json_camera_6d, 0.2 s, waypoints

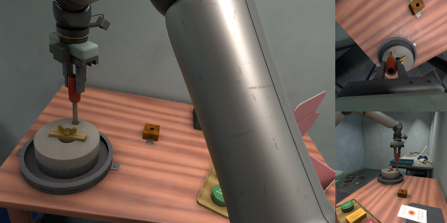R -233 -67 650, -18 80 57, 84 43 -34, 30. Camera 1363, 18 -81 -56
{"arm": {"position": [-0.233, -0.067, 0.650], "rotation": [0.521, -0.414, 0.747, 0.835, 0.429, -0.345], "gripper": 0.030}}

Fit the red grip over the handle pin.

{"arm": {"position": [-0.234, -0.065, 0.652], "rotation": [0.520, -0.414, 0.747, 0.833, 0.437, -0.338], "gripper": 0.000}}
